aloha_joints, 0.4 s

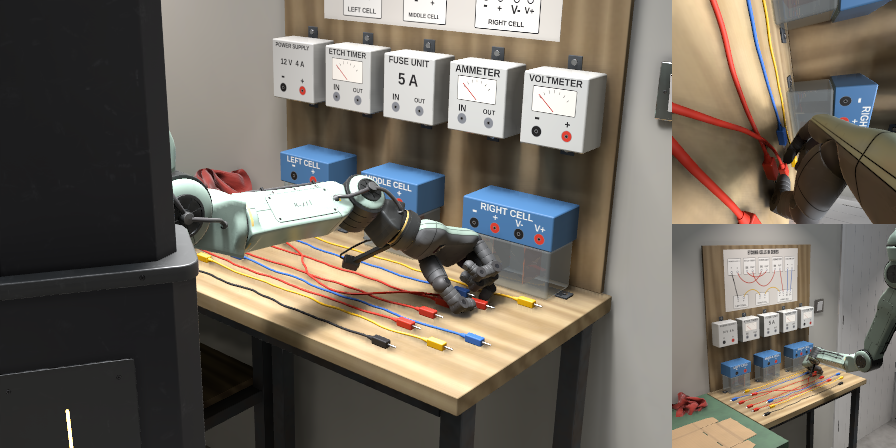R joints 64 15 71 -47 -44 1, 227 -617 5, -60 -40 -69, 53 -85 4, 9, tips 21 36 129, 23 76 131, 8 52 89, -13 48 80. Torso joints 758. Base. Camera -955 -41 592, 91 -26 -33, -27 -96 0
[1.118, 0.254, 1.233, -0.823, -0.767, 0.025, 0.08, 0.021, 0.036, 0.129, 0.023, 0.076, 0.131, 0.008, 0.052, 0.089, -0.013, 0.048, 0.080, 0.758, 0.000, 0.000, 0.000]

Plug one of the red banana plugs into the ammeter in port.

[1.117, 0.254, 1.227, -0.824, -0.766, 0.028, 0.01, 0.022, 0.040, 0.129, 0.025, 0.069, 0.130, 0.008, 0.053, 0.089, -0.013, 0.048, 0.080, 0.757, 0.000, 0.000, 0.000]
